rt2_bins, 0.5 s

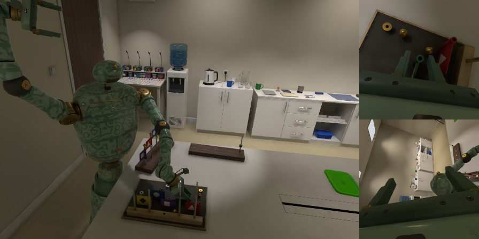R 207 -247 894, 25 95 -21, 46 -31 -84, 110. L 666 122 54, 45 46 -76, 72 -69 0, 37. Base. Camera 1275 -552 901, -66 63 -40, 68 73 3

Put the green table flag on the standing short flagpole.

0 128 128 128 128 128 128 0 128 128 128 128 128 128 255 128 128 128
